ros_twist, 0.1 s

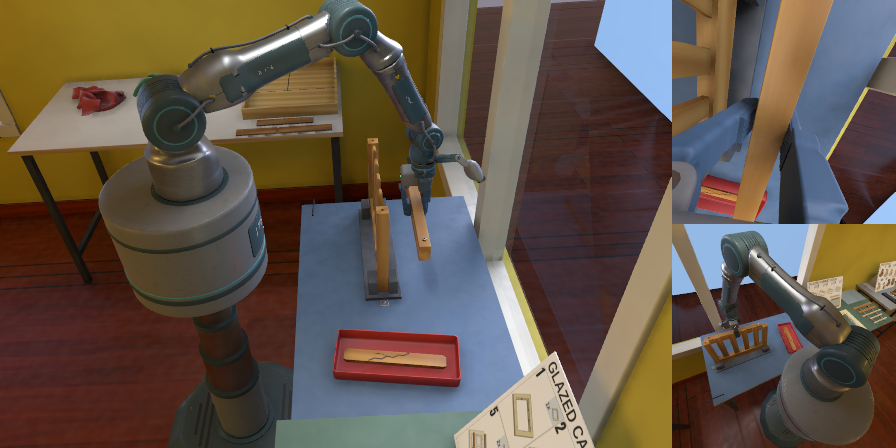R 594 216 149, 1 0 -100, 100 -1 1, 29. Camera 381 -1001 1119, -2 77 -64, 100 -2 -6

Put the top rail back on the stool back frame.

twist: {linear: {x: -0.062, y: 0.003, z: 0.256}, angular: {x: 0.01, y: -0.05, z: -0.05}}
gripper: {position: 0.000}
